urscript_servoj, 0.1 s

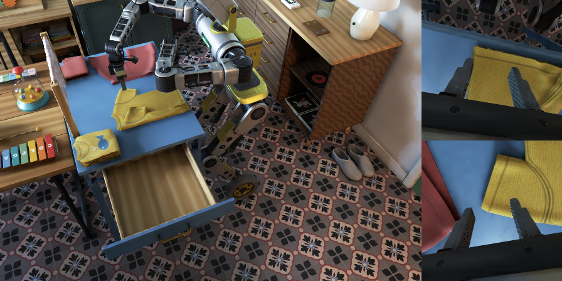R joints 98 35 -109 89 -83 75 -130, 490 -167 823, 0 0 -100, -4 100 0, 52. L joints 91 -4 -98 109 89 -83 116, 249 -88 830, -1 1 -100, -4 100 1, 51. Torso joints 322. Base. Camera 569 1227 1949, -24 -61 -76, -93 36 0
servoj([1.7021, 0.6033, -1.9061, 1.5517, -1.4526, 1.3154, -2.2681]) # right
rq_move(135) # right
servoj([1.5859, -0.0758, -1.7059, 1.9035, 1.5500, -1.4454, 2.0216]) # left
rq_move(137) # left
set_torso([0.322])
set_base([0.000, 0.000, 0.0000])

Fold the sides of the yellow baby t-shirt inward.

servoj([1.5646, -0.1076, -1.7239, 1.8648, 1.5202, -1.4244, 2.0190]) # left
rq_move(148) # left
set_base([0.000, 0.000, -0.0003])
